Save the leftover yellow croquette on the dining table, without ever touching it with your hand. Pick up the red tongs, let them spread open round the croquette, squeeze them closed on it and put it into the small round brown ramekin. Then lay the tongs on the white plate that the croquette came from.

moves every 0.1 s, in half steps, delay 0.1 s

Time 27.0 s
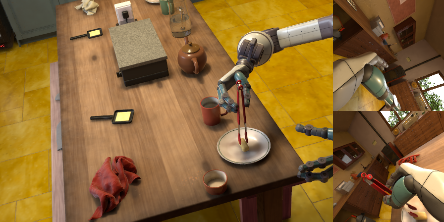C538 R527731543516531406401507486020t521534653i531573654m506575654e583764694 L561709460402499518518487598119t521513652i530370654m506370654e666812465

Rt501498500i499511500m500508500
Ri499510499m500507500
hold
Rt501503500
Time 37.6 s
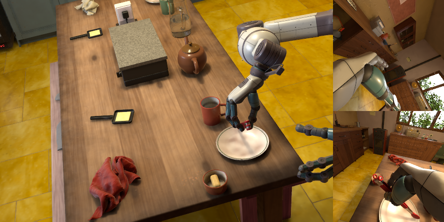C538 R532747531503594465401498488009t522546652i530575654m506575653e558736665 L561709460402499518518487598119t521513652i530370654m506370654e665812466

R504556472541500507500t504519493i500485495
R503558476541500507500t504520492
R504562479539500506500t504522491i500484494m501494497e485472427
R504562486537500505500t504522492e487450435
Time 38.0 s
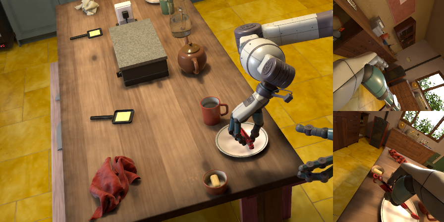C538 R533758526499600492401498488009t523546652i530575654m505575653e554731649 L561709460402499518518487598119t521513652i530370654m506370654e665812466

R502562494537500505500i499483494e488432445
R499558502535500505500e492430450
R500554504530500505500e495442452
R500544504524500503500e497456463
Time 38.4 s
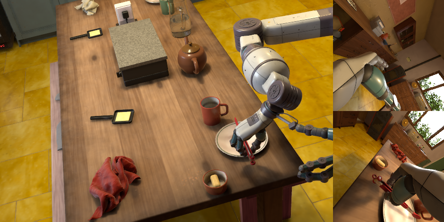C538 R533771526495598518401498487009t523546652i530575654m506575653e552720637 L561709460402499518518487598119t521513652i530370654m506370654e665812466

R501532503517500504500e499470468
R501518503509500501500e500484481
hold
R499498502500500500500t503519493i499485495m500495498
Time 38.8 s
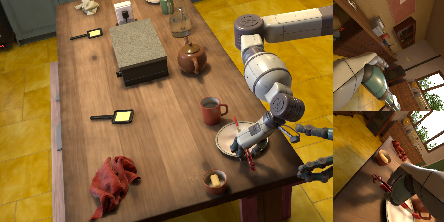C538 R533777527494596528401497487009t523546652i530575654m506575653e551713631 L561709460402499518518487598119t521513652i530370654m506370654e666812466

Rt503514495i499489496m500497499
R500500500
R499502497
R499506497503500499500
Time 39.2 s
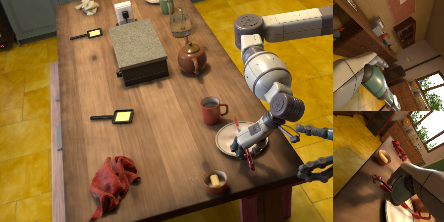C538 R532777527494596528401497487010t523545652i530575654m506575653e551713631 L561709460402499518518487598119t521513652i530370654m506370654e666812466

R501506498504500500500t501507498i500494498m500498499
R501504498t500500501i500499500m500499500
Rt500499500i500501500m500501500
hold
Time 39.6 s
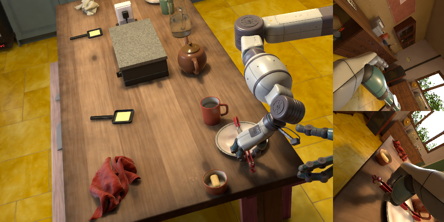C538 R532778527494595530401497487016t522541654i530577655m506577654e551713629 L561709460402499518518487598119t521513652i530370654m506370654e666812466

Rt500504498i500500499m500499499
Rt501504499m500498499
Rt501501499i500503500m500502499
Rt501495499i500508500m500506499
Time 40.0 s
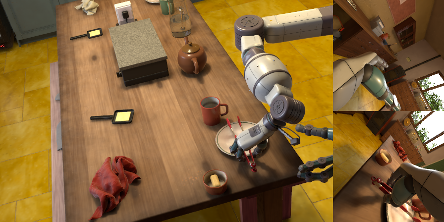C538 R532778527494595530401497487022t522537653i530579654m506581655e551713629 L561709460402499518518487598119t521513652i530370654m506370654e666812466

Rt500490499i499512500m500511499
Rt499487499i499514499m500513499
Rt499490500i500506500m500508500
Rt500496501m500501501
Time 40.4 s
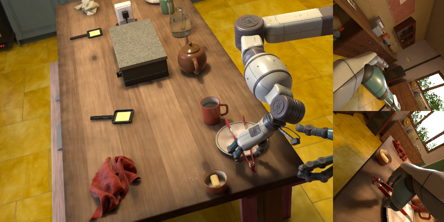C538 R532778527494595530401497487049t522525652i530594654m506595654e551713629 L561709460402499518518487598119t521513652i530370654m506370654e666812466

Rm500497501
Ri500499500
Rt500501500
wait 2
R500480500497498501500t500496500i500503500m500504500
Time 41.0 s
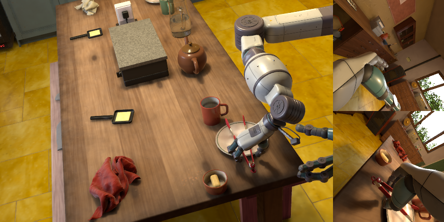C538 R532778527494595530401497487049t522524653i530593654m506593654e551713629 L561709460402499518518487598119t521513652i530370654m506370654e666812466

R502458501496498500500t500493500i500507500m500507500e501458510
R501430506492500502500t500490500i500510500m500510500e502432523
R501416513487500501500t500499500i500501500m500499500e504434538
R504410531477498502500t500499500i499500500m500500499
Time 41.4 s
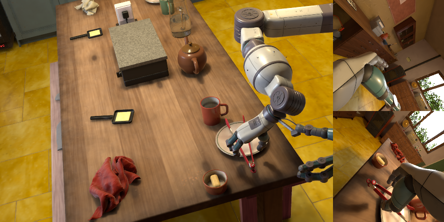C538 R533768528492596526401496487065t522516653i530601654m506601655e551706631 L561709460402499518518487598119t521513652i530370654m506370654e666812466

R505416548469496504500t500497500i500503500m500503500
R508424562463496505500t500492500i500508500m500509500
R509432565462496504500t500490500i500510500m500510500
R510440563462496504500t500492500i500507500m500507500
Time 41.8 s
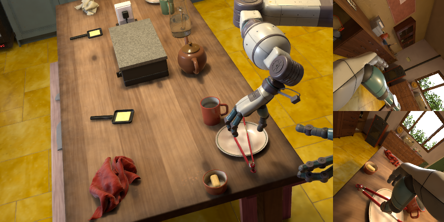C538 R534752536489599504402489485073t521511653i530605655m506605654e554700650 L561709460402499518518487598119t521513652i530370654m506370654e666812466

R509446560465496504500m500504500
R508458548472496503500
R505470534480498502500
R502486515488500500500
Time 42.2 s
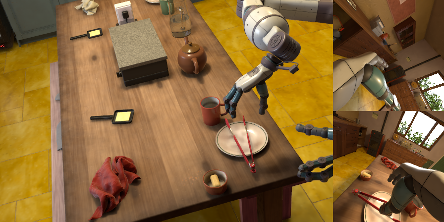C538 R536741546486597481403483486085t521505653i530610654m506610654e560703674 L561709460402499518518488598119t521513652i530370654m506370654e666812466

R500496504496500500500
hold
hold
hold
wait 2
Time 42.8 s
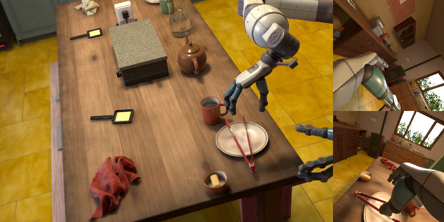C538 R536740547486597478402483486085t521505653i530610654m506610654e562704679 L561709460402499518518487598119t521513652i530370654m506370654e665812466

hold
R499500497
hold
hold
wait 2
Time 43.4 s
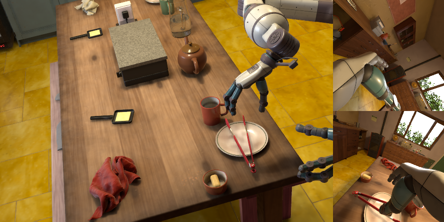C538 R536740547486597478402483486085t521505653i530610654m506610654e561704678 L561709460402499518518487598119t521513652i530370654m506370654e665812466

hold
hold
hold
hold
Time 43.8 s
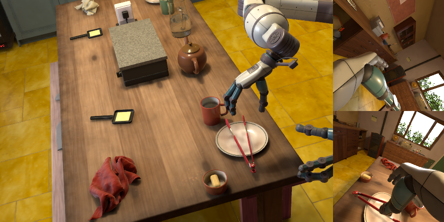C538 R536740547486597478403483486085t521505653i530610654m506610654e561704678 L561709460402499518518487598119t521513652i530370654m506370654e665812466

hold
hold
hold
hold
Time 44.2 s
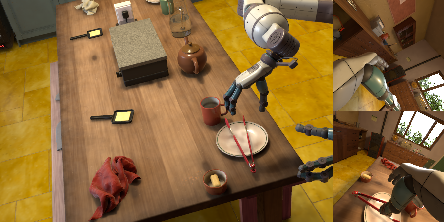C538 R536740547486597478403483486085t521505653i530610654m506610654e561704678 L561709460402499518518487598119t521513652i530370654m506370654e665812466

done
